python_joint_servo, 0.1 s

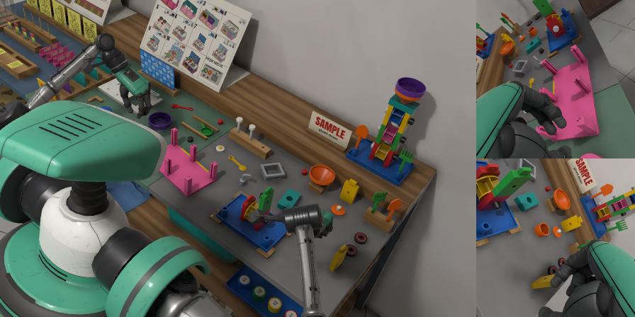R joints 66 98 -38 135 81 -66 14, 440 -312 193, 10 -24 -97, 91 42 -1, 14, tips 15 26 124, 15 68 126, 6 43 74, -9 40 66, -21 39 59. L joints 60 63 -22 85 104 -99 -60, 506 368 165, 0 -2 -100, -23 97 -2, 20, tips 15 -29 124, 24 -64 125, 6 -64 125, -10 -40 66, -21 -39 60. Torso joints 174. Base. Camera -253 -555 1079, 61 42 -67, 64 -76 10
right.servo_j([1.147, 1.707, -0.659, 2.363, 1.422, -1.152, 0.248])
right.gripper.move(0.014)
right.move_thumb(0.015, 0.026, 0.124)
right.move_index(0.015, 0.068, 0.126)
right.move_middle(0.006, 0.043, 0.074)
right.move_ring(-0.009, 0.040, 0.066)
right.move_little(-0.021, 0.039, 0.059)
left.servo_j([1.041, 1.103, -0.378, 1.478, 1.813, -1.732, -1.053])
left.gripper.move(0.020)
left.move_thumb(0.015, -0.029, 0.124)
left.move_index(0.024, -0.064, 0.125)
left.move_middle(0.006, -0.064, 0.125)
left.move_ring(-0.010, -0.040, 0.066)
left.move_little(-0.021, -0.039, 0.060)
torso.move(0.174)
base.move(0.000, 0.000, 0.000)

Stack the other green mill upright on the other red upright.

right.servo_j([1.146, 1.706, -0.658, 2.364, 1.420, -1.154, 0.249])
right.gripper.move(0.015)
right.move_index(0.015, 0.068, 0.125)
right.move_ring(-0.010, 0.040, 0.066)
right.move_little(-0.022, 0.040, 0.059)
left.servo_j([1.014, 1.145, -0.359, 1.344, 1.806, -1.760, -1.191])
left.move_thumb(0.015, -0.030, 0.124)
left.move_little(-0.021, -0.039, 0.059)
